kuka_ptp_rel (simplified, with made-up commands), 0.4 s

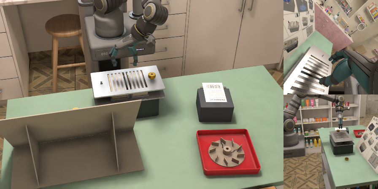R joints -33 28 -27 85 -21 86 119, 477 -3 984, 0 0 -100, -30 -95 0, 57, tips 12 4 104, 20 74 105, 5 74 105. Torso joints 513. Base. Camera 1567 -180 1748, -75 16 -64, 22 98 0

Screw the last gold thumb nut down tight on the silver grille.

PTP_REL {A1 6.45, A2 -15.84, A3 -1.59, A4 23.37, A5 -14.92, A6 -35.77, A7 -30.74}
GRIP(57.8)
